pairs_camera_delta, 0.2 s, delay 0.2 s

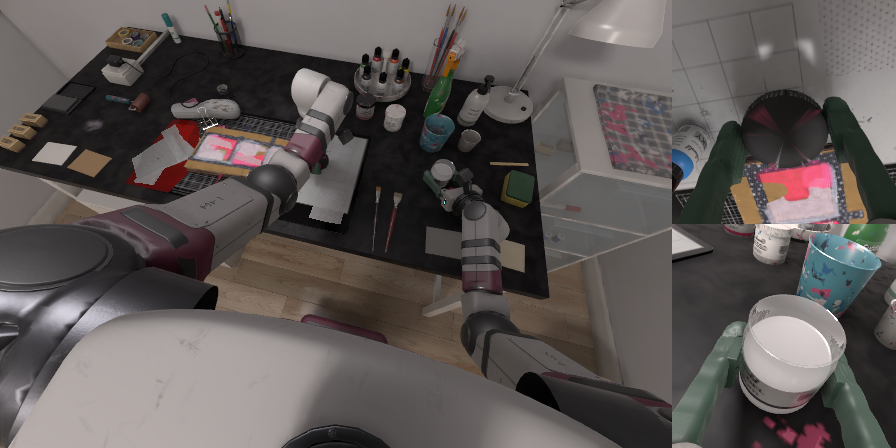R 287 -136 708, -24 -68 69, 97 -22 11, 54. L -50 -181 710, 0 44 90, -16 89 -43, 60. Camera 622, 0 -44 -90

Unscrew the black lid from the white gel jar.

R: position x=+93 y=+6 z=-3 rotation rx=+0.0 ry=+6.7 rz=+12.9 grip=-13 | L: position x=+1 y=+17 z=+35 rotation rx=+0.2 ry=+0.1 rz=+0.2 grip=-14
